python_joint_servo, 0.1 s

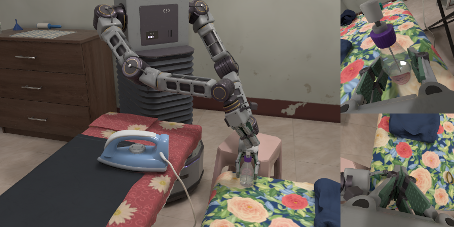R joints 54 -2 -46 47 -144 59 -2, 783 56 193, 43 32 -85, 57 -82 -1, 0. L joints 37 11 -47 42 -77 18 -76, 772 55 53, 67 -58 -47, -66 -76 -1, 55. Torso joints 147. Camera 1624 -718 781, -82 42 -39, 46 89 -2
right.servo_j([0.936, -0.029, -0.807, 0.828, -2.507, 1.022, -0.033])
right.gripper.move(0.000)
left.servo_j([0.654, 0.194, -0.817, 0.740, -1.339, 0.319, -1.328])
left.gripper.move(0.055)
torso.move(0.147)

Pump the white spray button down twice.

right.servo_j([0.934, -0.044, -0.813, 0.779, -2.506, 0.978, -0.047])
left.servo_j([0.654, 0.195, -0.817, 0.741, -1.339, 0.319, -1.328])
left.gripper.move(0.045)
